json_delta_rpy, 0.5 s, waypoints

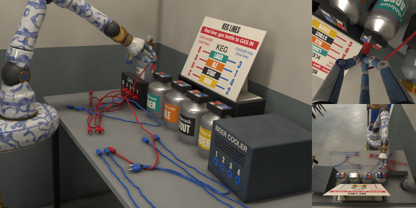R 680 13 1045, 81 -11 -57, 7 99 -8, 3, tips 0 -12 148, 4 5 147, -6 8 147. Base. Camera -203 -1610 1478, 46 82 -33, 88 -47 6

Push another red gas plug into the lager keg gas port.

{"arm": {"position": {"x": 31.8, "y": 17.0, "z": 29.2}, "rotation": {"roll": 3.2, "pitch": -10.4, "yaw": 2.9}, "grip": 0.00, "thumb": {"thumb_x": 0.0, "thumb_y": 12.1, "thumb_z": -5.9}, "index": {"index_x": -11.7, "index_y": -8.7, "index_z": -8.4}, "middle": {"middle_x": 10.0, "middle_y": -10.0, "middle_z": -7.2}}, "base": {"forward": 0.4, "left": 0.2, "turn_left": 0.0}}
